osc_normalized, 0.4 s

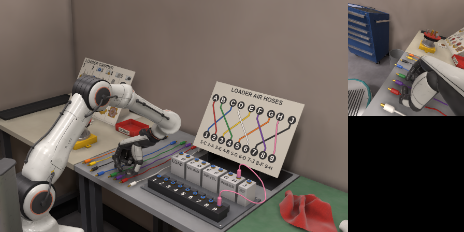R 559 -111 15, -33 17 -93, 46 89 0, 7, tips 24 46 154, 25 88 157, 8 61 105, -14 57 94, -31 56 85. Base. Camera -938 -658 890, 91 21 -36, 23 -97 2

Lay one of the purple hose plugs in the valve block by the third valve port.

[-0.006, -0.004, -0.052, 0.002, 0.004, -0.066, 0.90, 0.000, 0.000, 0.000, 0.000, 0.000, 0.000, 0.000, 0.000, 0.000, 0.000, 0.000, 0.000, 0.000, 0.000, 0.000, 0.000, 0.000, 0.000]
